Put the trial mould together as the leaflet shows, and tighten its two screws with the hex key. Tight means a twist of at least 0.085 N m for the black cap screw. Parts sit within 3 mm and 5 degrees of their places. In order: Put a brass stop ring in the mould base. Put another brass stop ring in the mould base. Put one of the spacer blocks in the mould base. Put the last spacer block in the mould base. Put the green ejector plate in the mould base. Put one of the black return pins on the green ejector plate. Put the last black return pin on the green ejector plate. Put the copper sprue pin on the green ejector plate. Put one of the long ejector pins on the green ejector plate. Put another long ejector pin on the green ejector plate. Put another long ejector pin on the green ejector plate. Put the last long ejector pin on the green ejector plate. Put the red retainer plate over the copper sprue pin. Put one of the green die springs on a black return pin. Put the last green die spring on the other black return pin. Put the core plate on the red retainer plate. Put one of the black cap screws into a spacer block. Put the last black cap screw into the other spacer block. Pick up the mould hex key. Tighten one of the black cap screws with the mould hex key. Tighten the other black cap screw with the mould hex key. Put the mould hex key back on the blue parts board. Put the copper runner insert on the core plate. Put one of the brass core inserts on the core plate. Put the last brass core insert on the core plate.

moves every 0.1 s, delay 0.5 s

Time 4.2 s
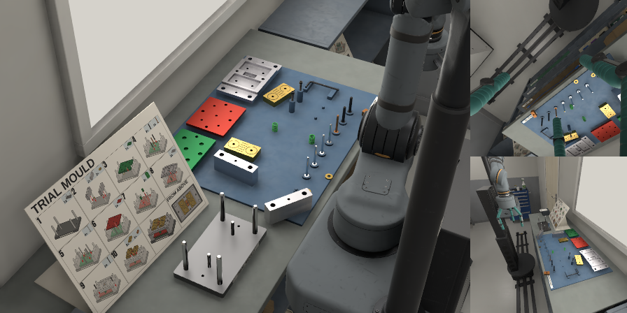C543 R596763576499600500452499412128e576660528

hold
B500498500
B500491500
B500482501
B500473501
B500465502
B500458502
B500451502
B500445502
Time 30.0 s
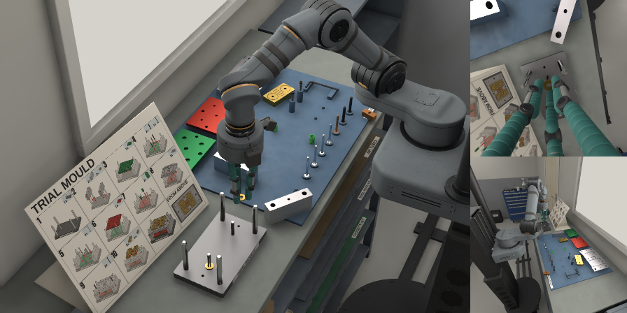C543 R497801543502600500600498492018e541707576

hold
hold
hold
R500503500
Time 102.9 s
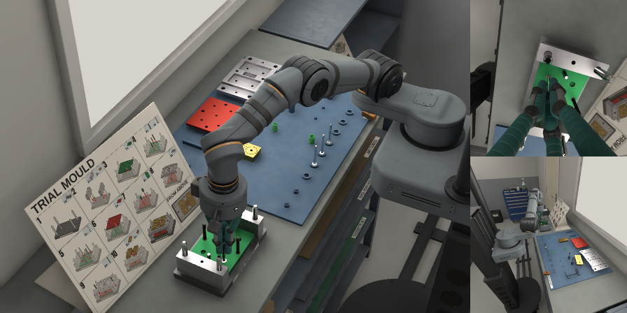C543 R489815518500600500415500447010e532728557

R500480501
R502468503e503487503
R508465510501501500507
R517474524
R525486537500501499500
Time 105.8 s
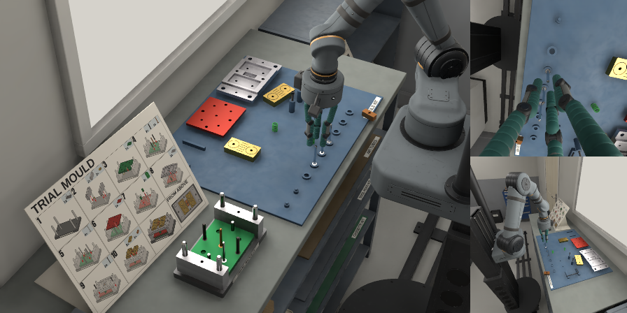C543 R548810604499600501410499456023e591695614

R500517501
R500515500
R500511500
R500505500
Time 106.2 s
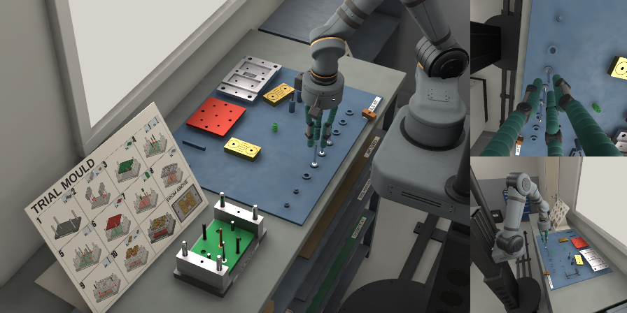C543 R549811604500600501410500456023e590695614

hold
hold
R500500500500500500477
hold
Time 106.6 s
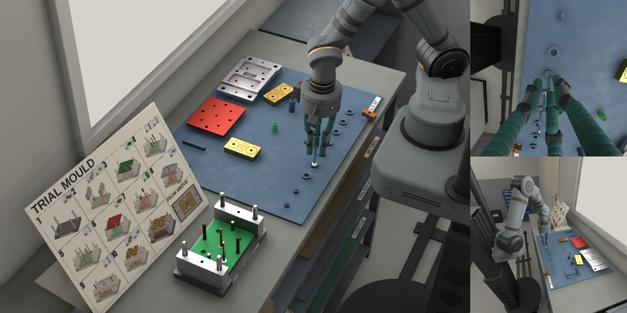C543 R549818604500600500410500456023e585698613

hold
hold
hold
hold
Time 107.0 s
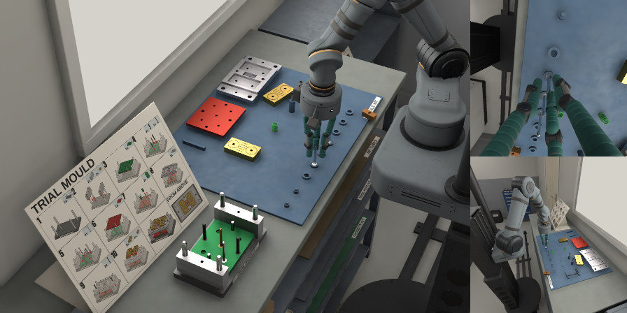C543 R549819604500600500410500456023e584699612

hold
R500500500
hold
hold
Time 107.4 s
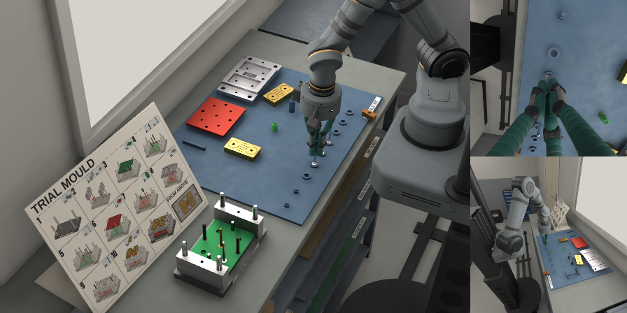C543 R549819604500600500410500456005e584699612

R500491500
R498482497
R490476488500501500500
R479475477
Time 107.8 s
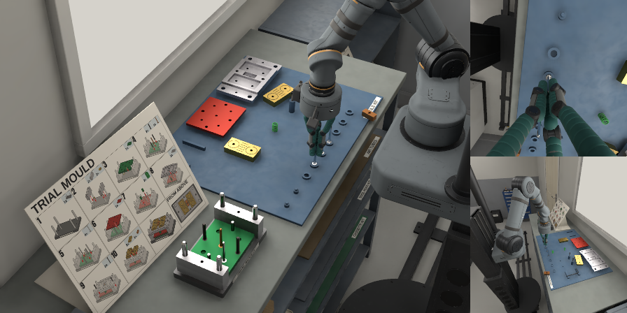C543 R549819604500600500410500456004e584699612

R470481467
R465489461500501499500
R464492458500502500500
R464492458500502501500
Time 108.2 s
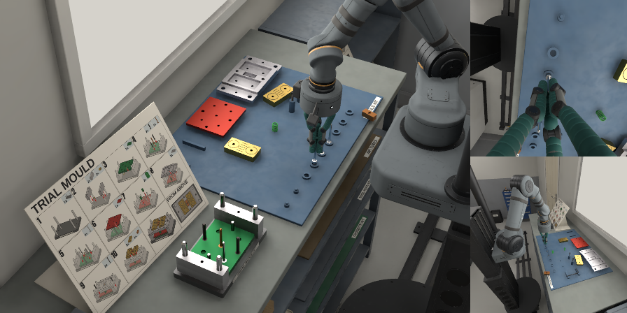C543 R548815604500600500410500457004e587697613

R464491458500502501500e471514478
R464491459
R464492459500501501500
R464492459499502501500
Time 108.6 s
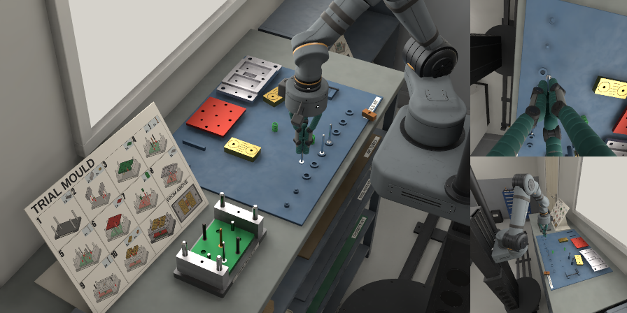C543 R536807590501600500409501458004e580697608

R464492459
R464492459500501501500
R464492459500501501500
R464492459500502501500
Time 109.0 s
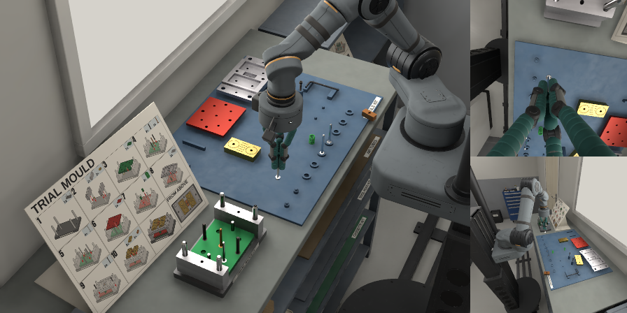C543 R520803572501600501408501460004e566703599

R464492459
R464493459500501501500
R464498459500501501500
R466505462500502501500
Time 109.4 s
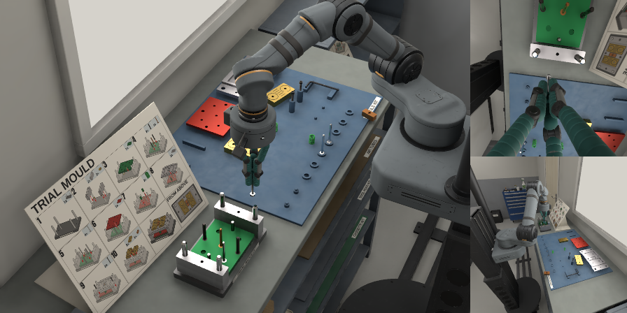C543 R504799554501600500407501462004e550709586

R476522474
R488537487e491527490
R495534497
R498522501
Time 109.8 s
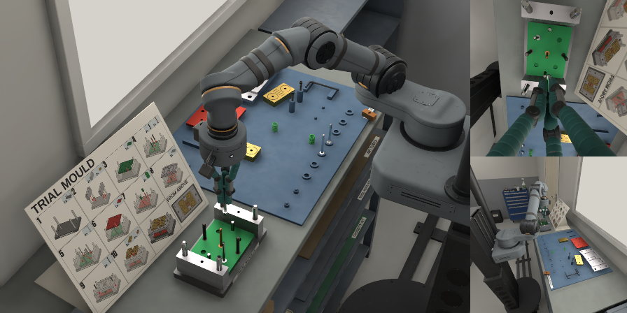C543 R488796536502600500407502465004e534717570

R500511501499500501500
hold
hold
hold
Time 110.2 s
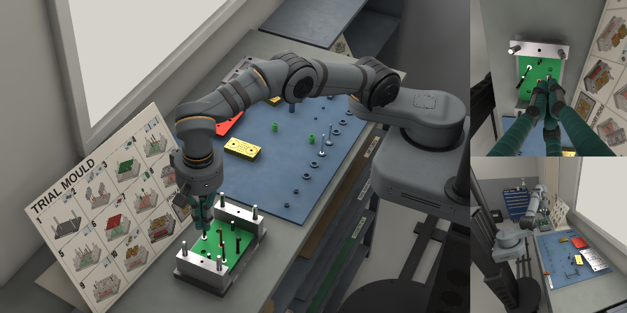C543 R478805523502600501406502466004e524728558

hold
R500503501
R500505501
R501506500
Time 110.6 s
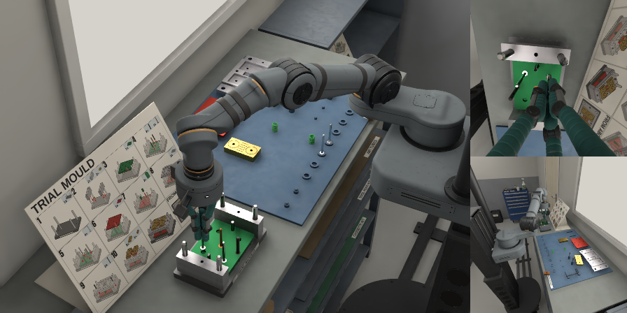C543 R477811524501600500406501466004e524731559

R501505500
R500505500
R500505500
R500506500
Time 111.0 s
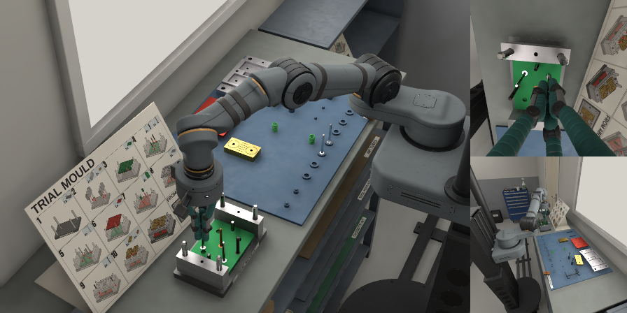C543 R477811524501600500406501466004e524731559

hold
hold
hold
hold
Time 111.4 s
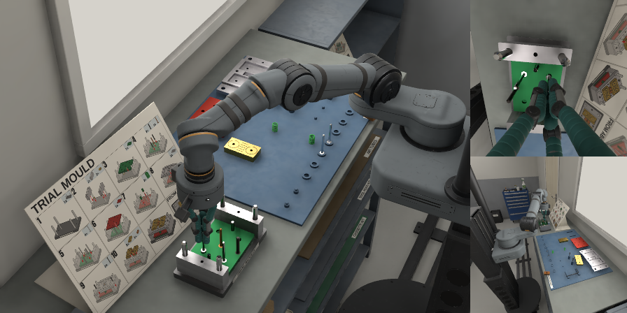C543 R478813524501600500406501466004e524732559

hold
R500501500500500500510
hold
hold
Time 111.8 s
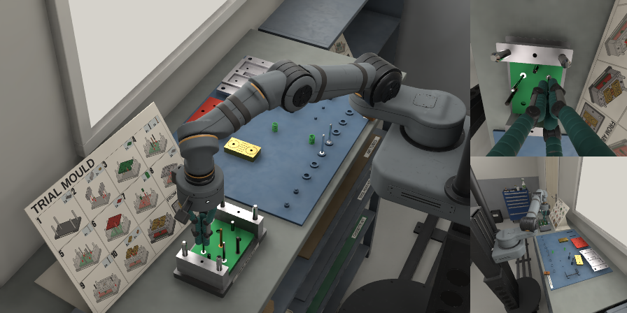C543 R478815524500600500406501466004e524733559

hold
R500499500
R500492500
R501483502
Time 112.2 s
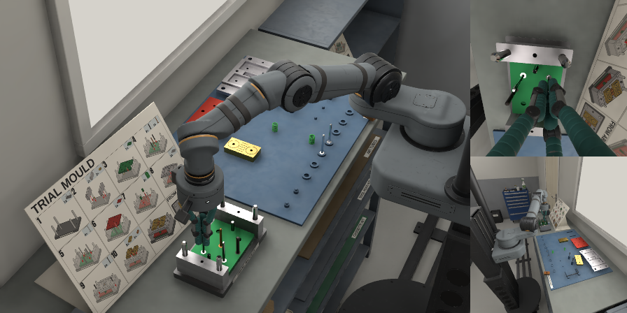C543 R478815524500600500406501466007e524733559

R508474510
R517471520500499500507
R526480531
R533493540500499499500
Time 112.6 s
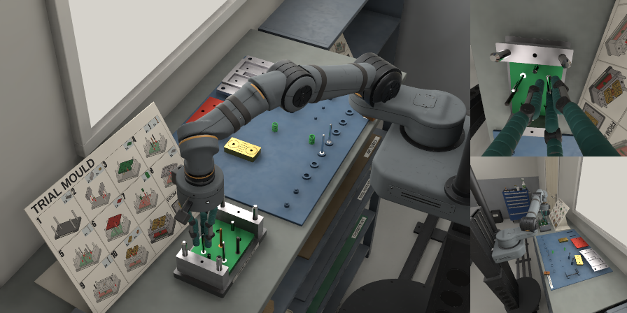C543 R478815524501600500406501466016e524732559

R536500543500499499500
R536502543500498499500
R537502542e535484534
R537502543500499499500e535486533
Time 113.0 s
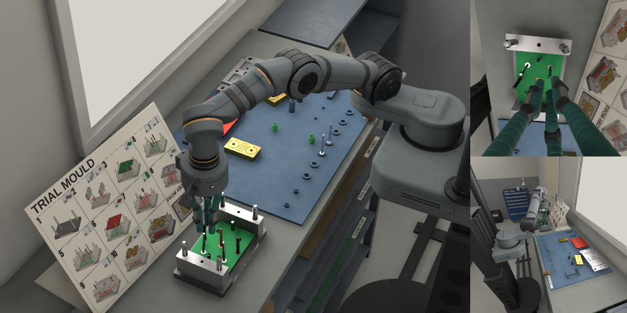C543 R482804530500600500406500465020e532722567

R536502543500499499500
R536501543500499499500
R535502543501498499500
R535502542
